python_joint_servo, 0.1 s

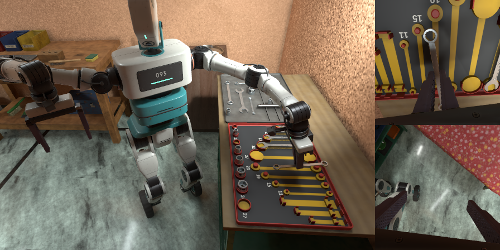R joints 19 112 5 116 -59 102 -153, 299 -412 258, 0 0 -100, 0 -100 0, 128. L joints 87 25 -79 44 -114 95 -96, 652 342 92, 9 24 -97, -92 39 1, 11. Torso joints 342. Base. Camera 1028 -267 787, -72 30 -63, 43 90 -5
right.servo_j([0.330, 1.963, 0.093, 2.030, -1.035, 1.773, -2.675])
right.gripper.move(0.128)
left.servo_j([1.525, 0.443, -1.376, 0.774, -1.984, 1.650, -1.672])
left.gripper.move(0.011)
torso.move(0.342)
base.move(0.000, 0.000, 0.000)

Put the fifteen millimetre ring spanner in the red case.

right.servo_j([0.332, 1.961, 0.091, 2.029, -1.034, 1.774, -2.675])
left.servo_j([1.520, 0.299, -1.388, 0.523, -1.991, 1.536, -1.859])
left.gripper.move(0.000)
